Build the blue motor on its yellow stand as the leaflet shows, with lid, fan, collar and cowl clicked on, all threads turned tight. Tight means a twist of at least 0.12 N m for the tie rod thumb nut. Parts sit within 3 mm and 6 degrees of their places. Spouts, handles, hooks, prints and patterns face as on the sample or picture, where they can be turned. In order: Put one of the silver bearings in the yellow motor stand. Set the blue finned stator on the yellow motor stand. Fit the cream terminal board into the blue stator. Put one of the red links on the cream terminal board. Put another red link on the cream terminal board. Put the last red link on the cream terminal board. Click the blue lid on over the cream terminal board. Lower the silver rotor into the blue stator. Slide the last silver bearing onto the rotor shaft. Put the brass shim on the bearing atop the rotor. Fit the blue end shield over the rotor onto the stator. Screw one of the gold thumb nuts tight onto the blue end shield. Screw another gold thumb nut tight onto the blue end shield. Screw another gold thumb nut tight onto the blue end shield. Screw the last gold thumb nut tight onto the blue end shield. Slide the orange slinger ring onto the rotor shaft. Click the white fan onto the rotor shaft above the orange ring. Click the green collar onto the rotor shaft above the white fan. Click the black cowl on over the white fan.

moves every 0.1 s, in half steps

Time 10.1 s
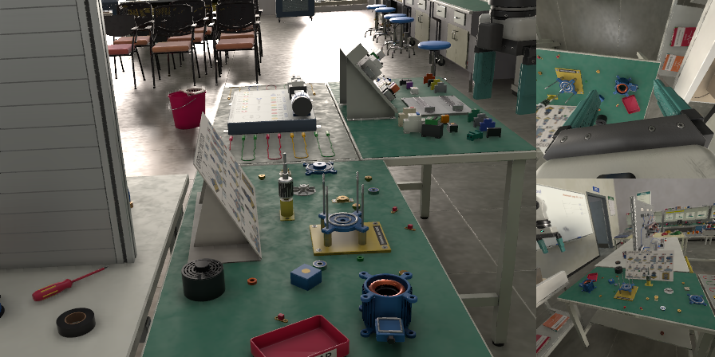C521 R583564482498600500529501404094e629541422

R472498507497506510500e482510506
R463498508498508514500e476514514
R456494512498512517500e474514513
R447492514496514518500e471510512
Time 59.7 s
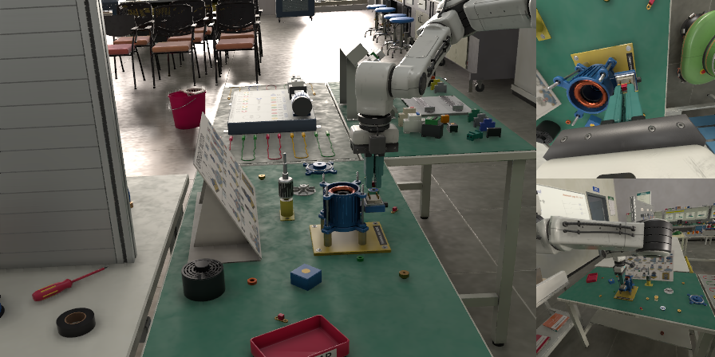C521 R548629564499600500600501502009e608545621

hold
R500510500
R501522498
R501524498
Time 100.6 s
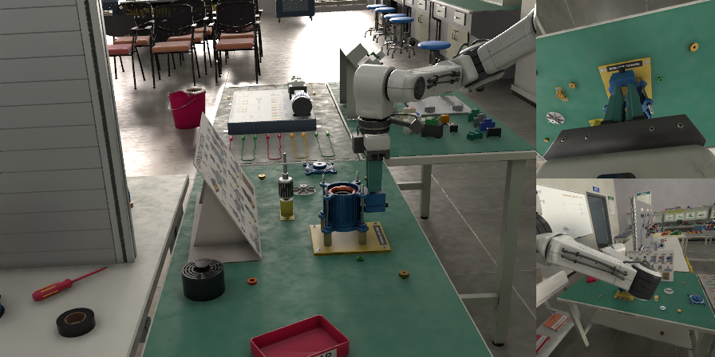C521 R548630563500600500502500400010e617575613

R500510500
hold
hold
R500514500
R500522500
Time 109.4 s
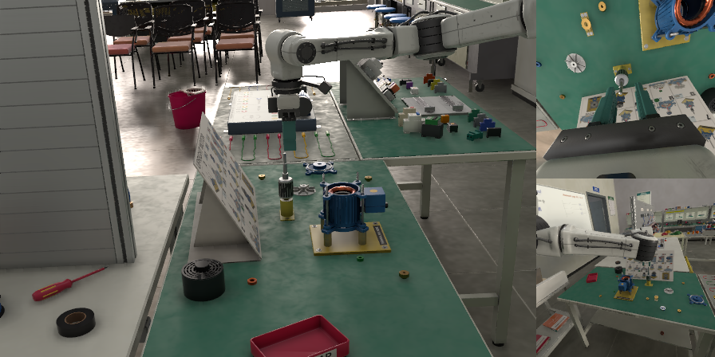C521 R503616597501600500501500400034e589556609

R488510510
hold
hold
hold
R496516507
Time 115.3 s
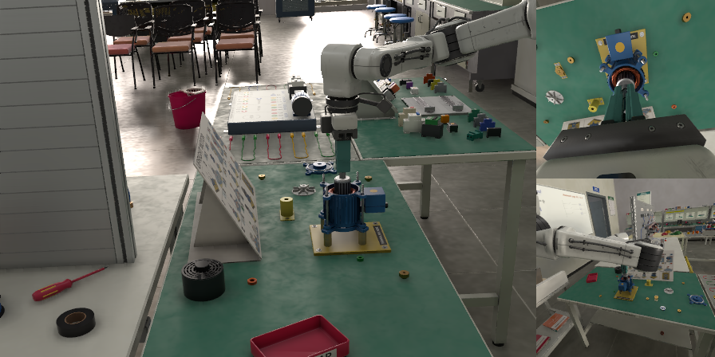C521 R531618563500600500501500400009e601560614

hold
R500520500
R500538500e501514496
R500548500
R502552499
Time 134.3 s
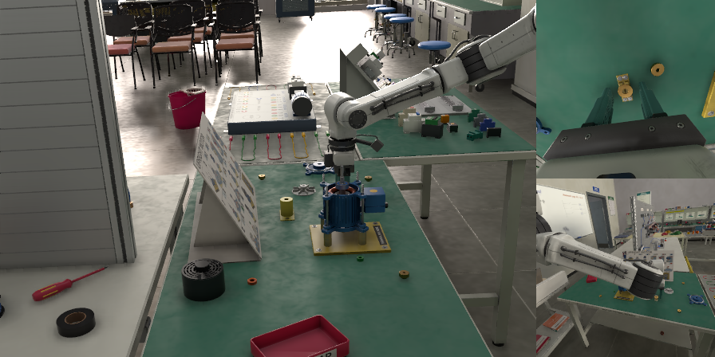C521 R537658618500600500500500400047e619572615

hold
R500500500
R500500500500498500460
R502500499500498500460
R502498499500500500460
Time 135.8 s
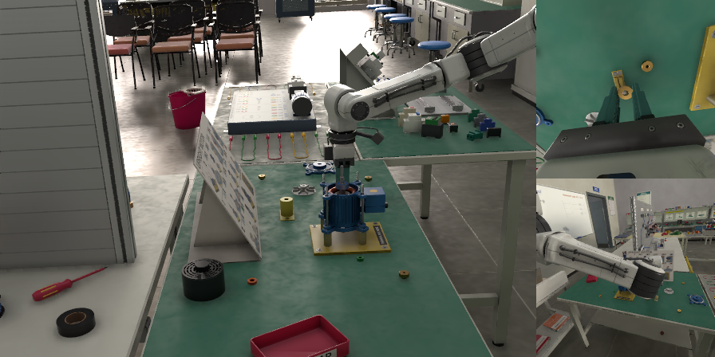C521 R536650614500600500501500400025e620570616

R492418429499500498500e496468514
R491420419e486468510
R491420417e481472507
R491420417e476474505
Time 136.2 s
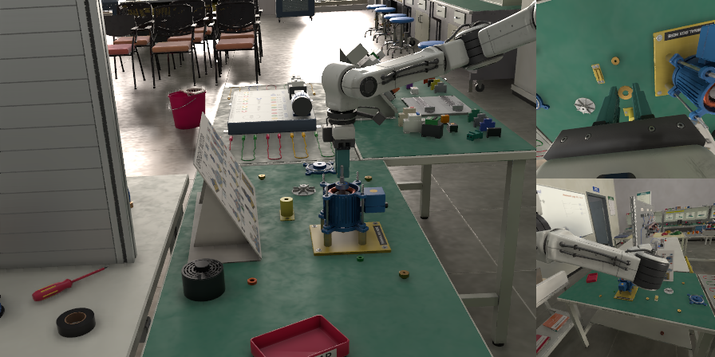C521 R535633598500600500501500400025e618564618

R491420417e470474503
R491420417e465472500
R491422417e460472497
R489430412e452474493
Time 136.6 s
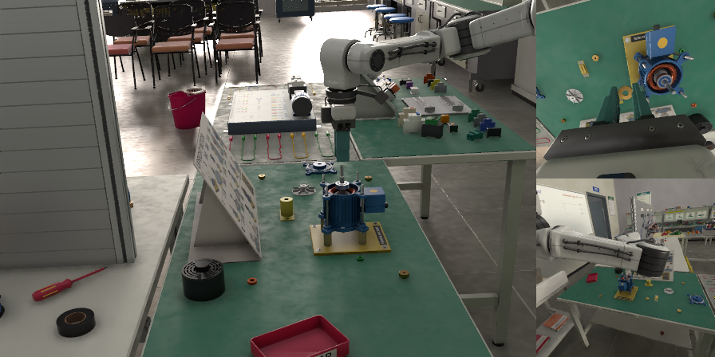C521 R533618583500600501501501400025e611559618

R488444408e444480487
R490474413
R492502427
R495510456
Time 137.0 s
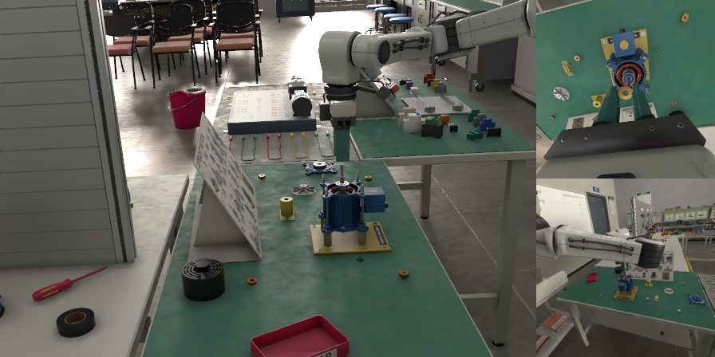C521 R531612565501600500501500400025e601557615

R497504484
hold
hold
hold
R501512502
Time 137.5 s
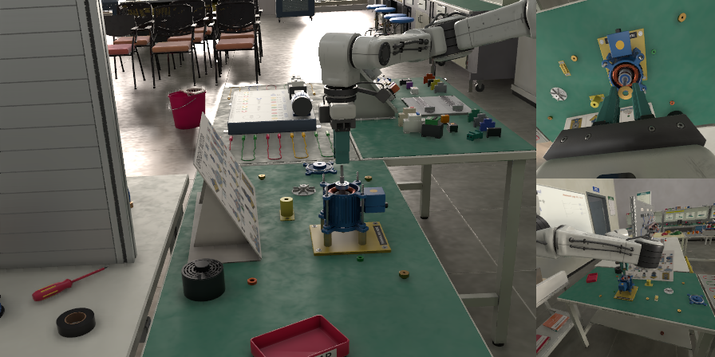C521 R530613563500600500501500400025e600558614

R501526504498500501500
R502540501
R502544501
R500538500
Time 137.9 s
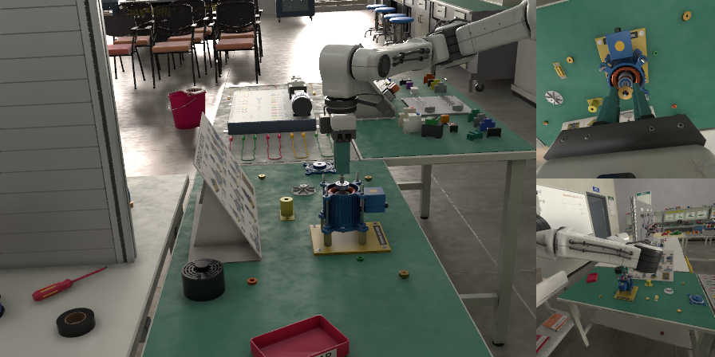C521 R531620564500600499501499400025e601562613

R500530500
R500522500
R500518500
hold
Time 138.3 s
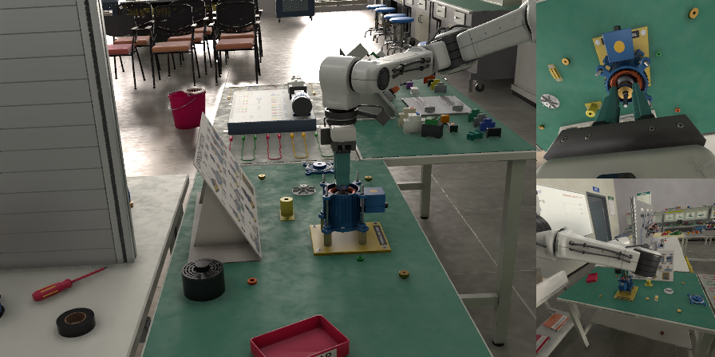C521 R531625564500600499501499400025e602565612

R500502500
hold
hold
R500500500500500500515
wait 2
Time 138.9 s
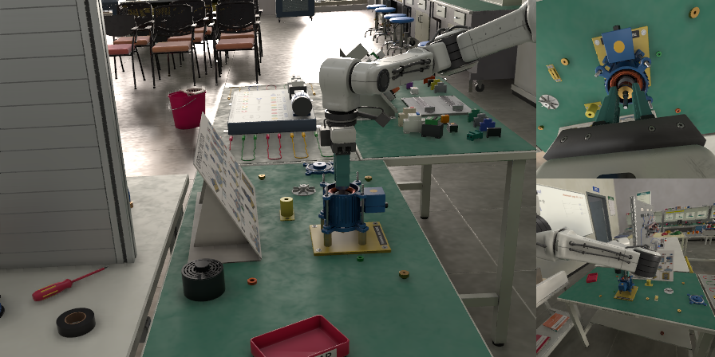C521 R531626564500600499501499400025e602566612

hold
hold
hold
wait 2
R500468500e496476507
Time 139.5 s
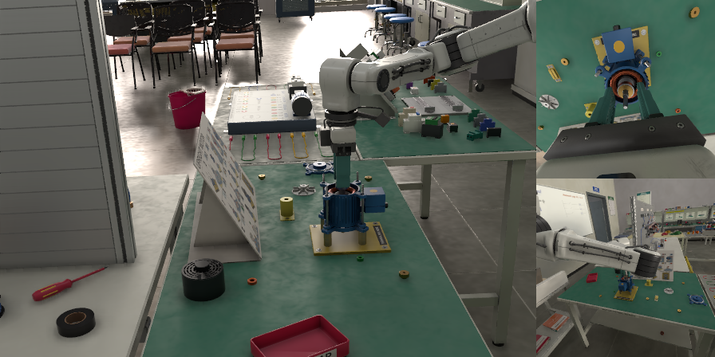C521 R531626564500600499501499400040e602566612

R501436504500500500516
R507424523
R513436546
R516462570
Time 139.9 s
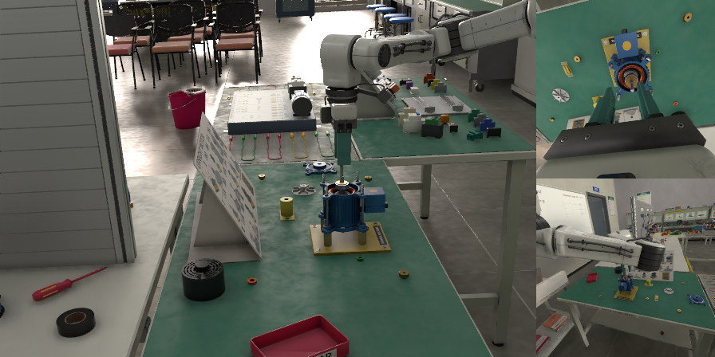C521 R532613568500600499501499400042e604558616

R520492584
R519516586e554492520
R518526576e546498514
R511518545
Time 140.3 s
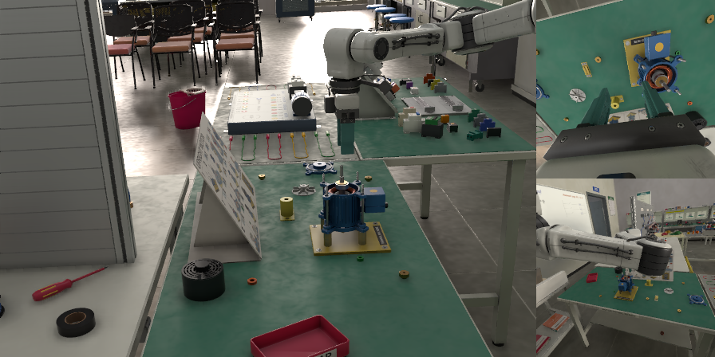C521 R535613583500600499501499400056e614556620

hold
R500500500
hold
hold
B500497500
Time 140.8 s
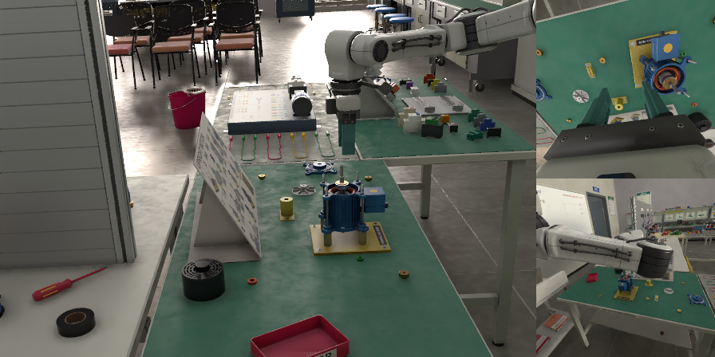C521 R536615587500600499501499400056e616556620

B502490500
B504479500
B506468500
B508459500
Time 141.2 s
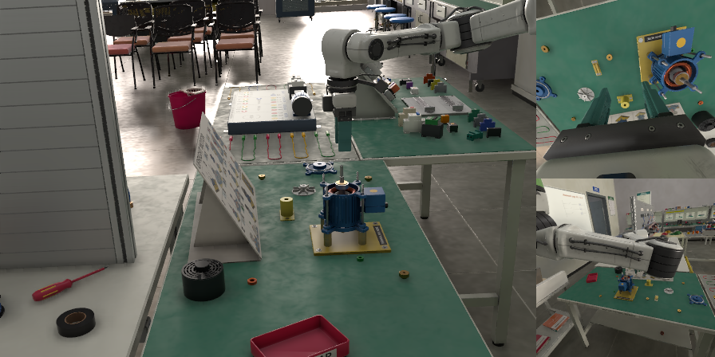C521 R534615595500600499501499400056e614556629

B510451500
B511445500
B511442500
B511440500
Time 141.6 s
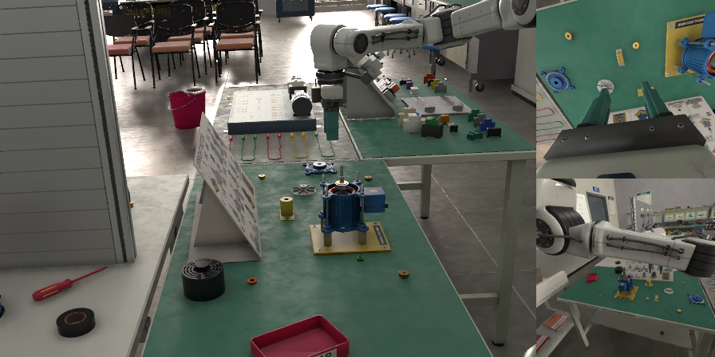C521 R529615619500600499501499400056e609556652

B511440501
B511443500
B510449500
B508456500
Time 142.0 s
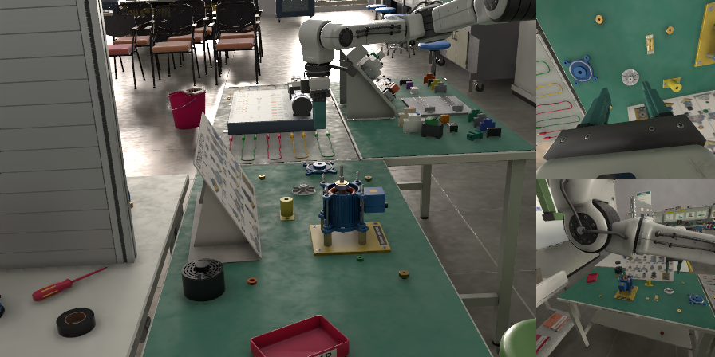C521 R524615643500600499501499400056e604556676

B507464500
B505473500
B503484500
hold
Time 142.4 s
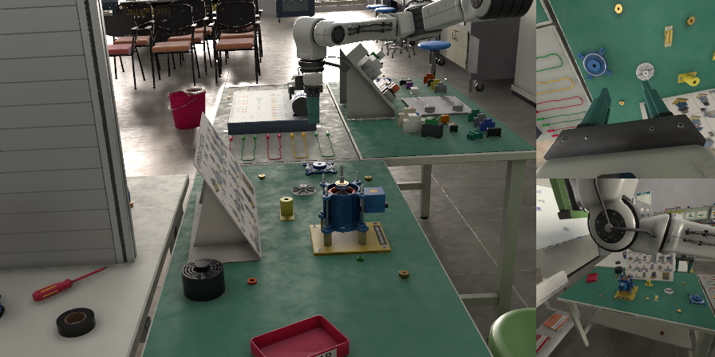C521 R522615655500600499501499400056e601556688

hold
hold
hold
hold
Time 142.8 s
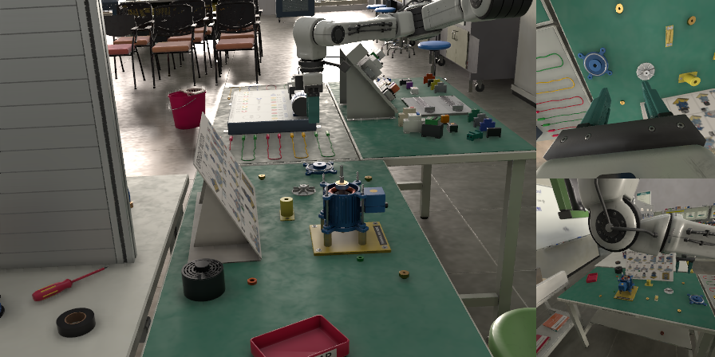C521 R522615655500600499501499400056e601556688

R505530526
R511560551
R517584566
R515590566e532534495
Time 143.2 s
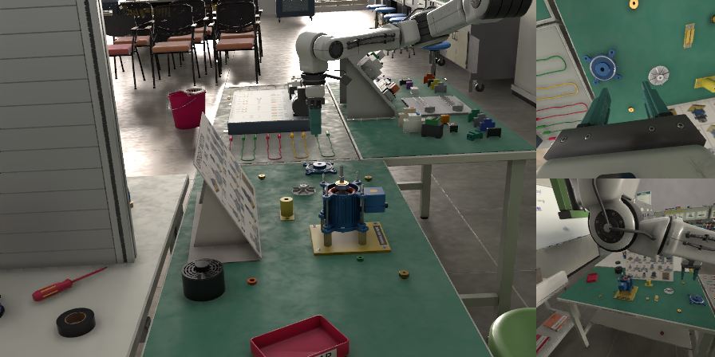C521 R524628665501600499501499400056e606561688

R515596566502500499500e524536491
R514596563e518534489
R513588552502500501500e513532488
R510570541
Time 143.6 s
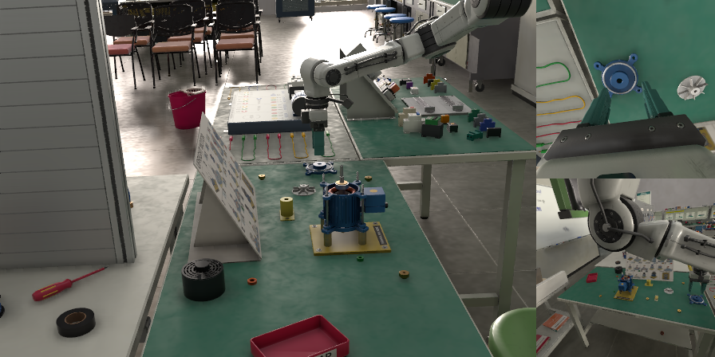C521 R526645676501600500501500400056e610568686

R507540523
R503514510
hold
hold
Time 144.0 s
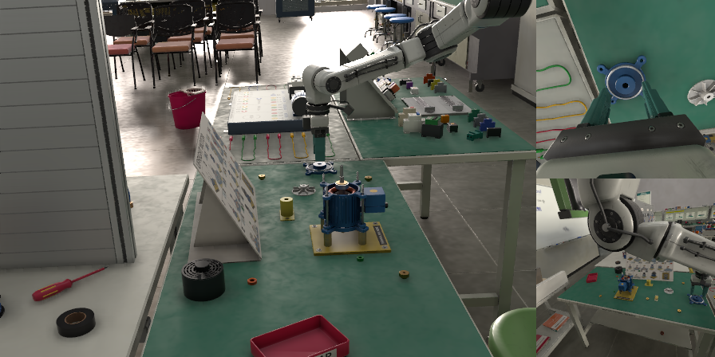C521 R527650679500600500501500400056e610571685

R500514500
R501528502
R500534500
R500528500
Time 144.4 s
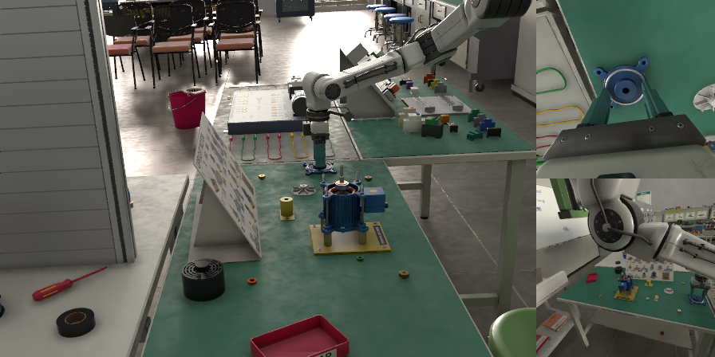C521 R527656679500600500501500400056e610573684

R500518500
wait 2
R500498500500500500460
R500498500500500500460
R500500500500500500460
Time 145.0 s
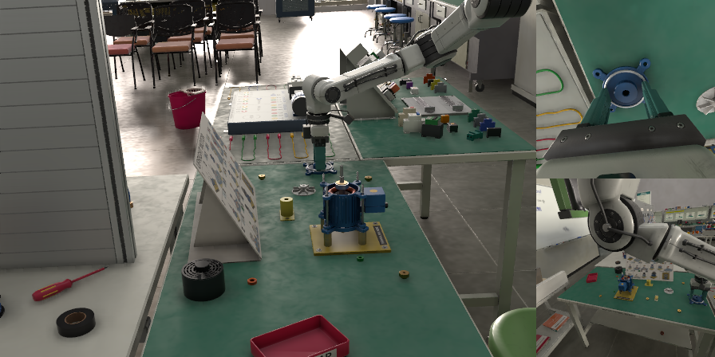C521 R527657679500600500501500400056e609574683

hold
R502500499500500500460
R502498499500500500460
R500498500500500500490
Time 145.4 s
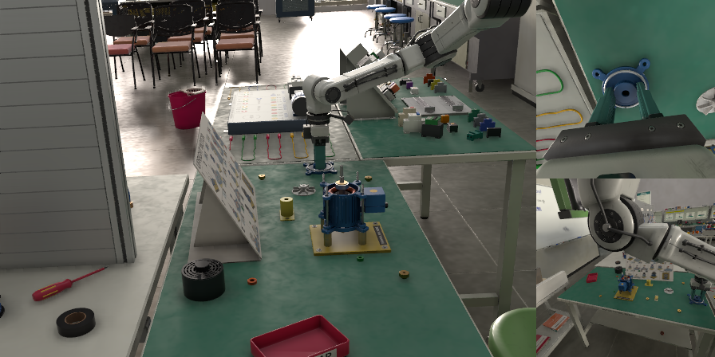C521 R527657679500600500501500400039e610574683

R500498500500500500490
R500498500500500500490
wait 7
R501498502
hold
hold
hold
R501468481
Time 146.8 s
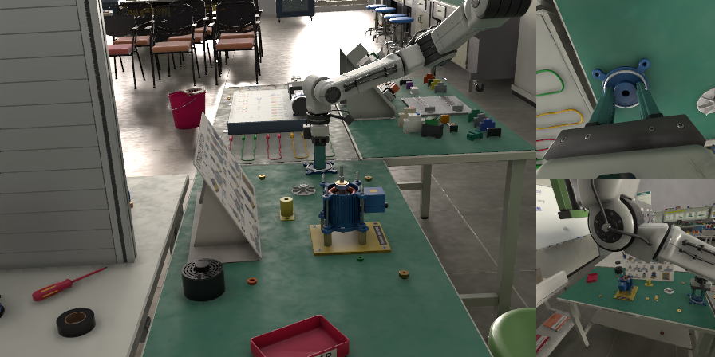C521 R527657680500600500501500400039e610574683

R501438460e506474515
R502430435
R503440416
R503446403
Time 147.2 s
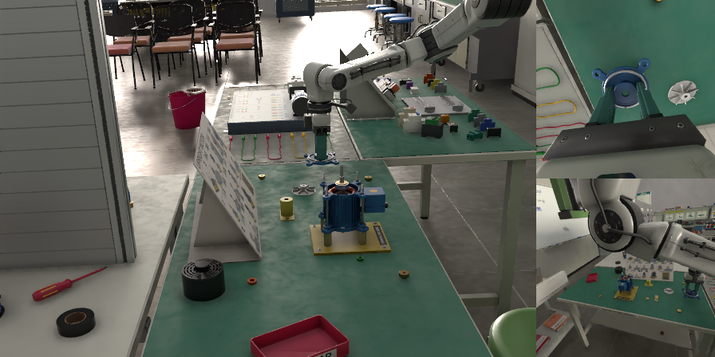C521 R528645667500600500501500400039e610571685

R503448401
R505452401e474496497
R504452399499502498500e465496495
R505452401e460498493
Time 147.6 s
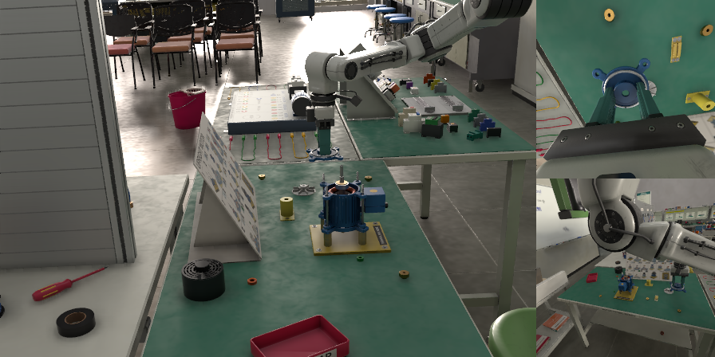C521 R528635647500600501500501400039e605570684

R502452399e455502488
R502452399e450504485
R502454399e443504481
R504456399e436496481
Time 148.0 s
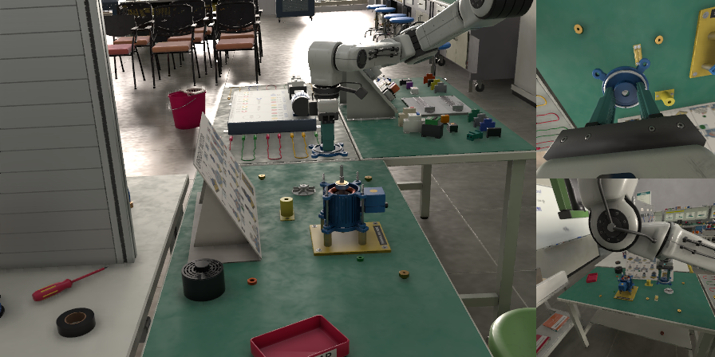C521 R529625626501600500500501400039e595571681

R502456399e422468483
R504456399e419466478
R504456399498502501500e418474468
R504458397e410458463
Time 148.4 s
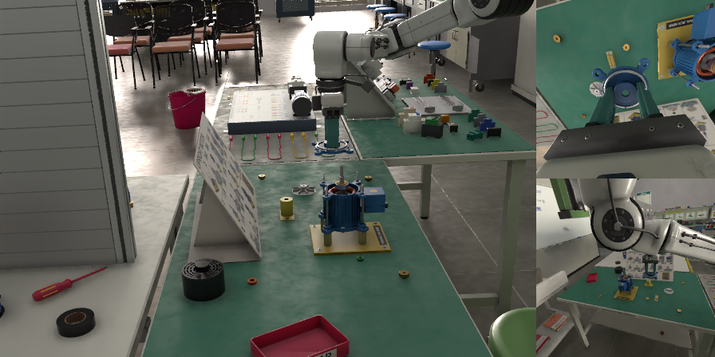C521 R530616605501600500499500400039e578566676

R502458398e408458454
R504460397e412474442
R505464394e415470437
R503474395e412454427
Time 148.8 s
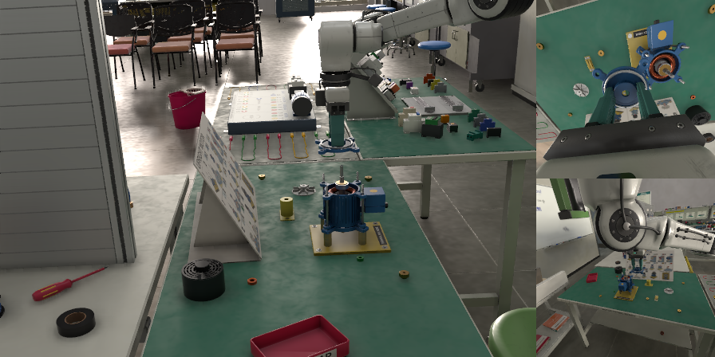C521 R531609584501600500499500400039e559558664

R503486395500502500500e421468423
R503502410
R502512429
R501512460
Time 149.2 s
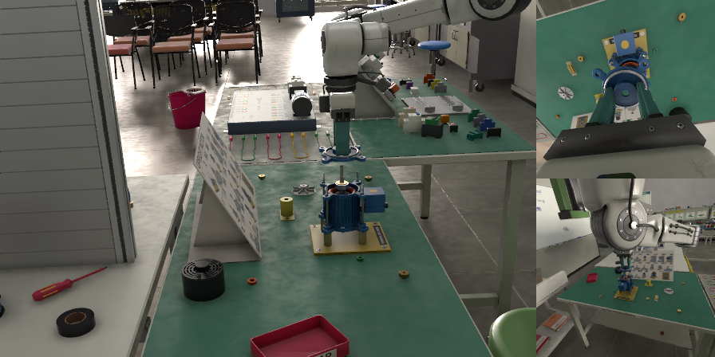C521 R531608565501600500498500400039e546556649

hold
hold
R500498500
hold
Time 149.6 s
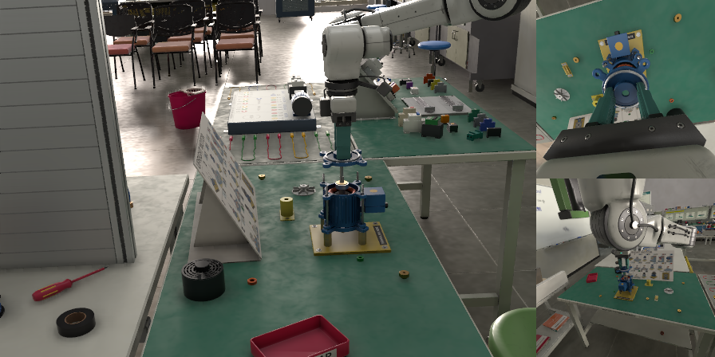C521 R531609563500600500498500400039e545556648

R500504500
R501518504
R499530504
R499538502
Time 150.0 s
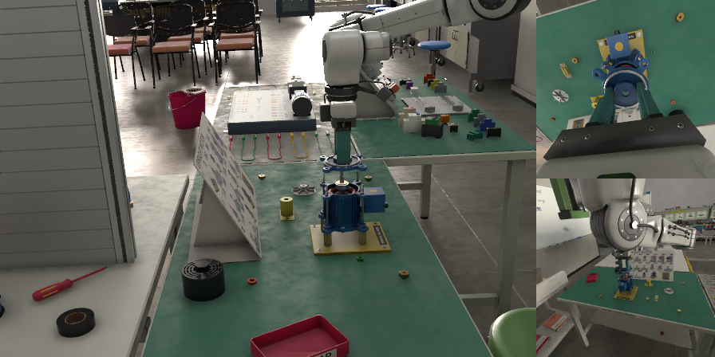C521 R531613563501600500498500400039e546559648

R501538502
R501532502501500502500
R500524500
R502518499
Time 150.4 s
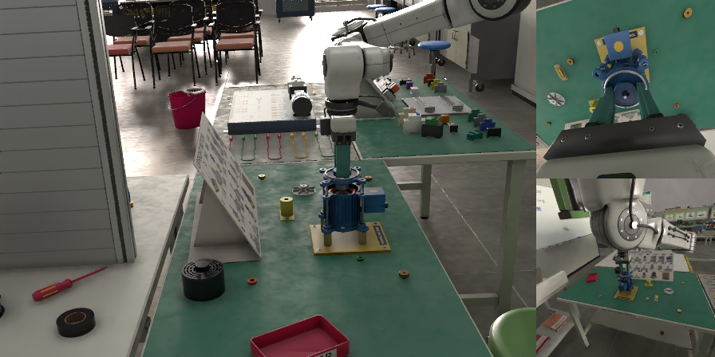C521 R531619564500600500498500400039e548563648

R500512500
R500504500
hold
hold
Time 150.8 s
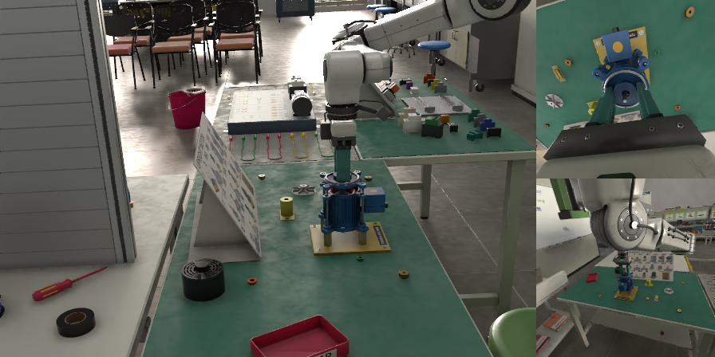C521 R531622563500600500498500400039e548564648

R500506500
R500514500e502502501
R500516500e502502501
R501516502e502504501
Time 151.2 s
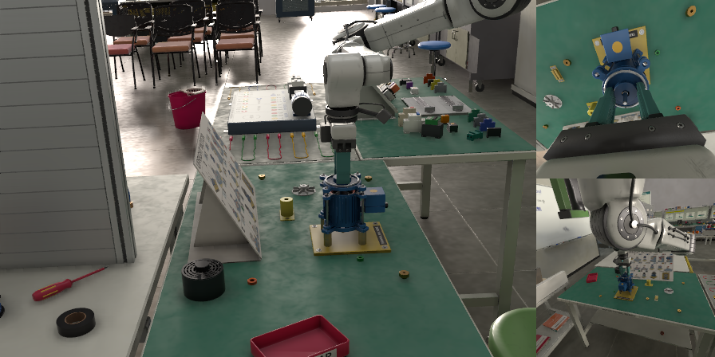C521 R531623563500600500498500400039e549564648

R501522502
R501524502
hold
hold
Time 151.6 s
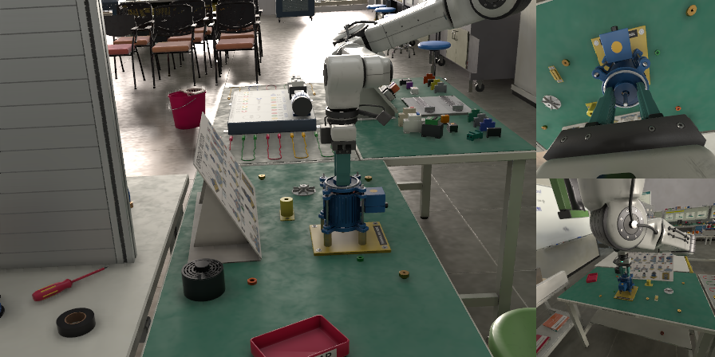C521 R531624563499600500498500400040e549565648

R501520502
hold
hold
R501528502
R501534502
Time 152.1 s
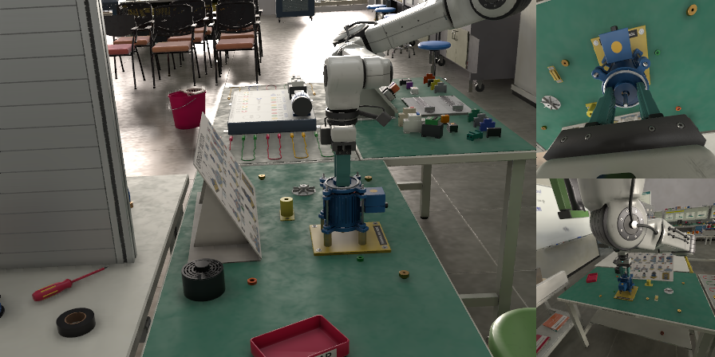C521 R531625563499600500498500400040e549565648

R502534501
hold
hold
R502512501
R502502501501500498511
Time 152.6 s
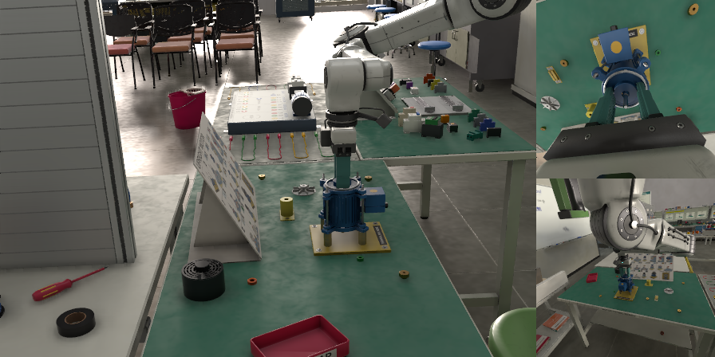C521 R531626563499600500498500400040e549566648

R502500501
hold
hold
hold
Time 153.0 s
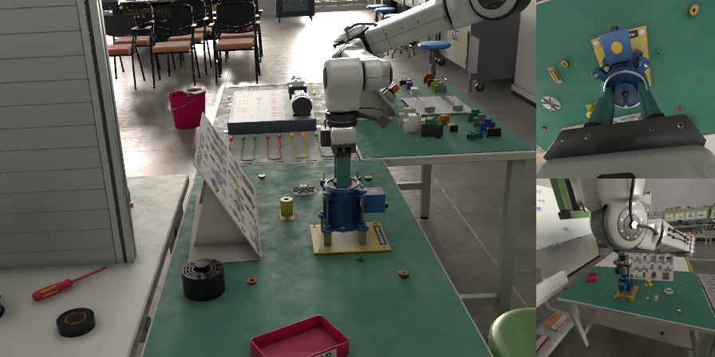C521 R531626563500600500498500400043e549566648

hold
hold
hold
hold
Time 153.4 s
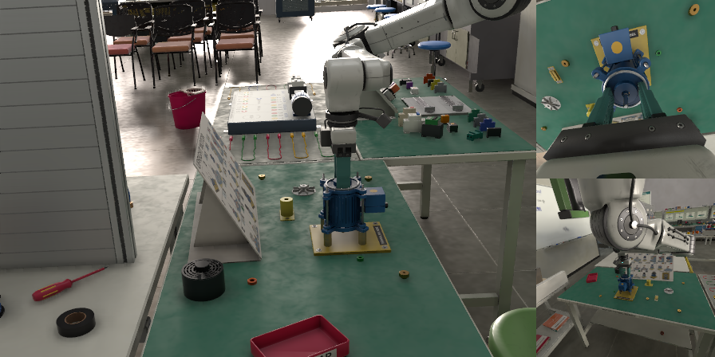C521 R531626563500600500498500400045e549565647

hold
hold
hold
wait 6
R500500500
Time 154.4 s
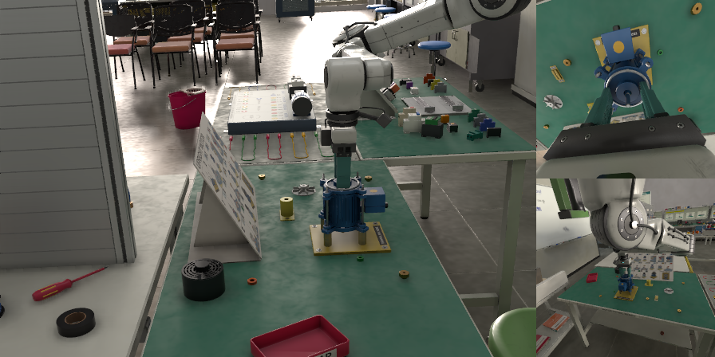C521 R531625564499600501498501400050e549565647

hold
hold
hold
R501466498
